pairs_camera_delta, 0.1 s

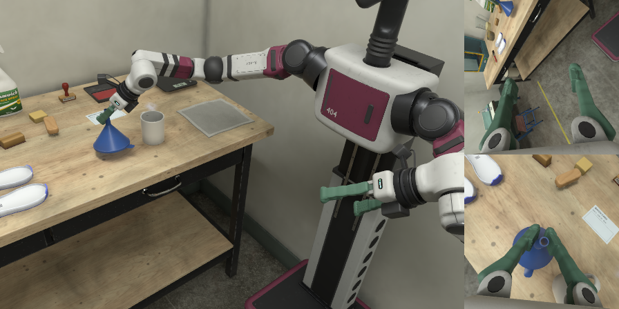R -401 -115 1268, -70 54 46, 18 -49 85, 8. L 216 91 783, -64 26 72, 76 32 57, 92. Camera 792, 7 -81 -57

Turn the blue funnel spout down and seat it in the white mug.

R: position x=+26 y=+3 z=-27 rotation rx=-6.3 ry=+1.0 rz=-6.5 grip=-8 | L: position x=-44 y=+4 z=+26 rotation rx=+2.0 ry=+1.0 rz=+3.3 grip=-36
